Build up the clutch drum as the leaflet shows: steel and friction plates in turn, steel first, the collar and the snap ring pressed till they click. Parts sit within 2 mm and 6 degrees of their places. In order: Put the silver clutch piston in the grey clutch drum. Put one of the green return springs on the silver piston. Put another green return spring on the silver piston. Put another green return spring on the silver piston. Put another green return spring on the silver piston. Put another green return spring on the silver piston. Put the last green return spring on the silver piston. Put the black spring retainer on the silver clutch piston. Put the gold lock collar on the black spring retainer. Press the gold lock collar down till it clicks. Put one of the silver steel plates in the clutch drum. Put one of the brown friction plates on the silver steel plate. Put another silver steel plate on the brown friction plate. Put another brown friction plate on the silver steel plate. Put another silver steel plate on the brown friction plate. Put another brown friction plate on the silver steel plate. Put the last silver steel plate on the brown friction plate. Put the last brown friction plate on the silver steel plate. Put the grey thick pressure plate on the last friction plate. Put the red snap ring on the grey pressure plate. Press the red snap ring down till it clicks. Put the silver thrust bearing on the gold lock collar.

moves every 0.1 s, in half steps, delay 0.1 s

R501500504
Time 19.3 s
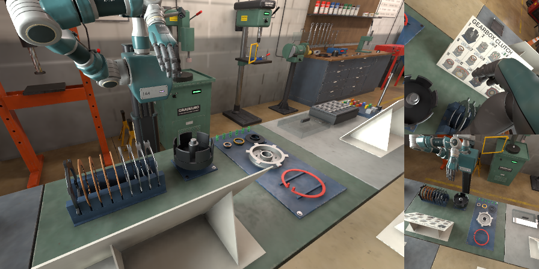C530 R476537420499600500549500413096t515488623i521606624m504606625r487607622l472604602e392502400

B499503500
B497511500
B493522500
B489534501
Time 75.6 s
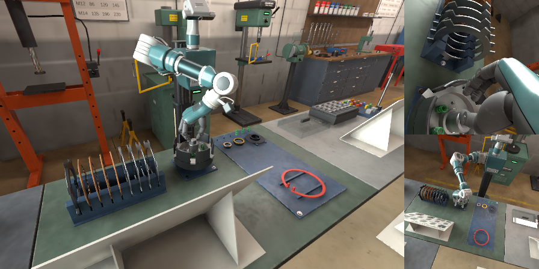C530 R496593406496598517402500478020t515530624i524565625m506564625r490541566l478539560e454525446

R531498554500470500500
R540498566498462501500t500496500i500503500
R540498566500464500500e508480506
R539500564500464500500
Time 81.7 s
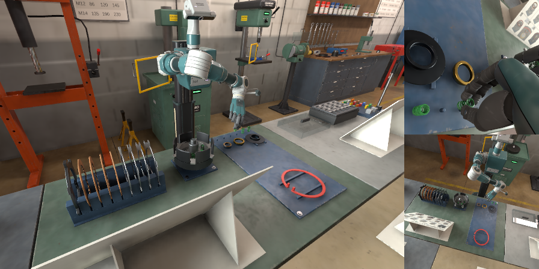C530 R543615475483599499506500400005t515537624i524556626m506558625r490542556l478541551e491534452

R435450426501486502500
R435448426499486502500
R435448426498486501500
R436450428500486500500
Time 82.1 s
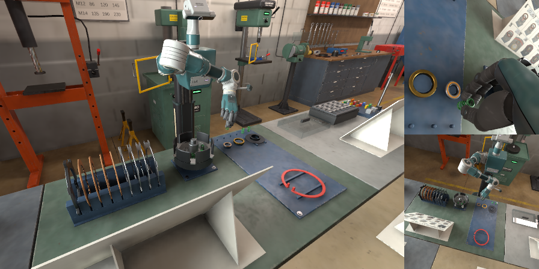C530 R530604459483598497517500401005t515537624i524556626m506558625r490542556l478541551e467526447

R436452428500486500500
R433456426498484501500
R431462427498484501500
R429470427500486500500
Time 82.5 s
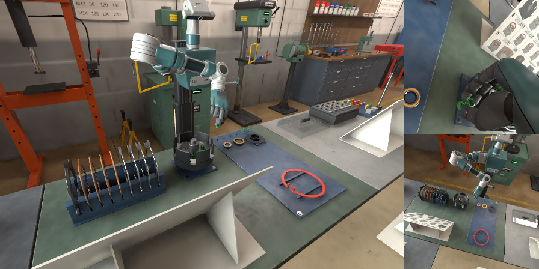C530 R518597445483598495526500403005t515537624i524556626m506558625r490542556l478541551e440524448

R427478426500486500500
R423486425498486501500e385526534
R421494426498484501500e395530540
R421498427500484500500e403536542
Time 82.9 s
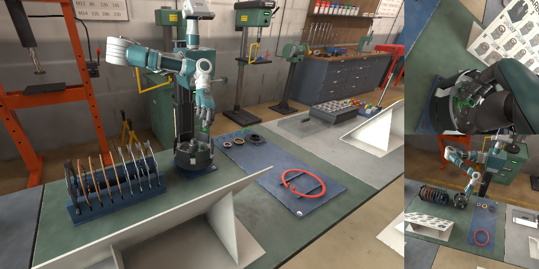C530 R501593427484598494537500407005t515537624i524556626m506558625r490542556l478541551e417529455

R427504432500486500500e419538540
R437512442498488501500
R456530458498492501500
R473550474498494501500t500510497r500501500l500501500
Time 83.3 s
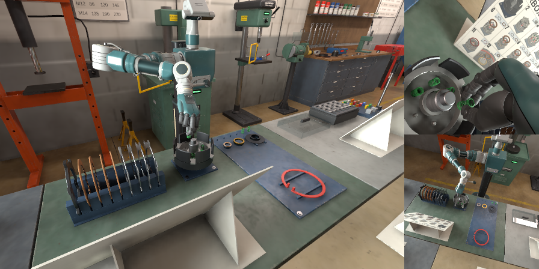C530 R488596415485598492545500411005t515537624i524556626m506558625r490542556l478541551e404536461

R487566489
R496568499
R499546504
R501518504500500500500
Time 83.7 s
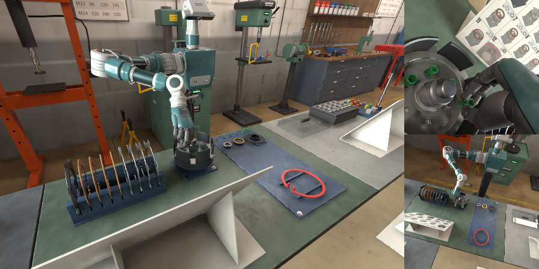C530 R486607413484598492546500411005t514537624i524556626m506558625r490543556l478542551e404540460

hold
hold
R506508507
R510520508
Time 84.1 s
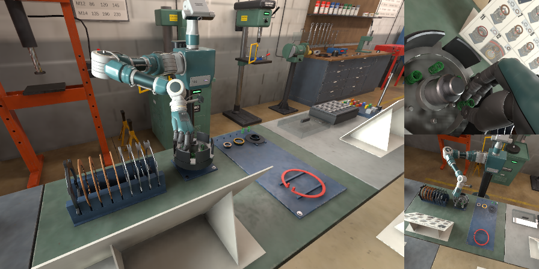C530 R487609413485599492546500411005t514537624i523556626m506558625r490543556l478542551e404540460

R508524508
R505520503
R501512504
hold
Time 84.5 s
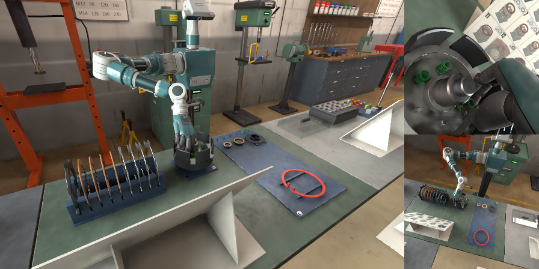C530 R488613414485598492546500411005t514537624i523556626m506558625r490543556l478542551e406541459

hold
hold
Rt501508498i499496498m500496498
Rt500503499i500499499m500499499
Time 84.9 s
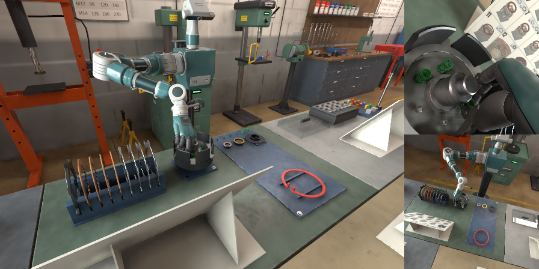C530 R488613414485599492546500411005t514536624i523556626m506558625r490543556l478542551e405541459

Rt500499500i500501500m500501500
Rt500499500i500501500m500501500
Rt500498500i500502500m500502500
Rt500498500i500503500m500503500
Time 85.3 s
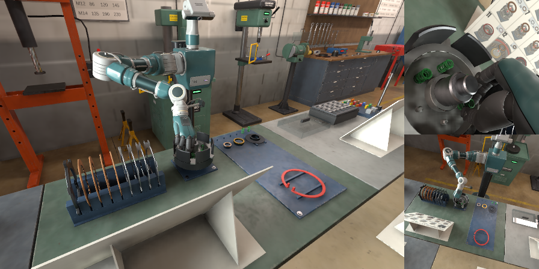C530 R487613414485599492546500411009t514534625i523557625m506560625r490543556l478542551e405541459

Rt500495500i500508500m500506500r500499501l500499501
Rt501496500i500508500r500500503l500500503
Ri500505500m500502500r500498506l500499504
Ri500501500m501500500r500499504l501497504
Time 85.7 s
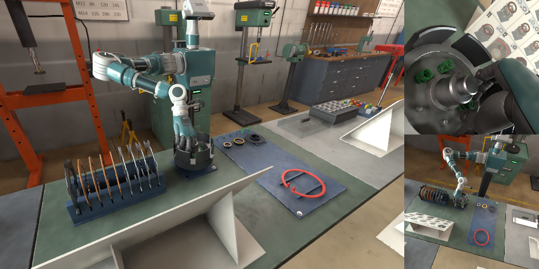C530 R488613414485599492546500411020t514530624i523565625m506565625r490542559l478541554e406541459

Rr500497504l501498505
Rr500498503
R501494502r500499503
R501470502l500500502
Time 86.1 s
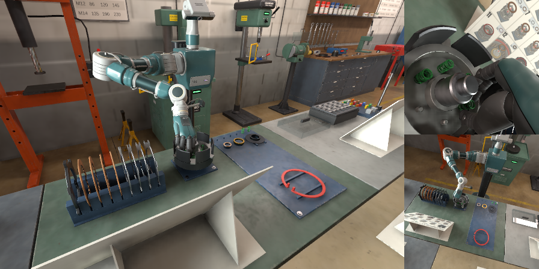C530 R488613414485598492546500411020t515530624i523565625m507565625r490539564l479539558e405541459

R501438502r500500502
R501406504r500500502
R502396506
R501426504
